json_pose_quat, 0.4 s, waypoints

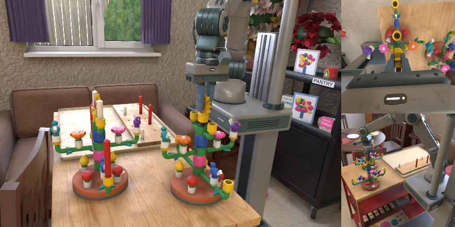R 404 417 276, 0 0 -100, 100 8 0, 15. Base. Camera 741 1062 493, -33 -89 -32, -94 33 4
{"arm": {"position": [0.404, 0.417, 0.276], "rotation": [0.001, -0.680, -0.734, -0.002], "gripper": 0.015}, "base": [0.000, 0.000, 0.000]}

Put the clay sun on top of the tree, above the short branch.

{"arm": {"position": [0.404, 0.418, 0.270], "rotation": [0.002, -0.680, -0.734, -0.002], "gripper": 0.000}}
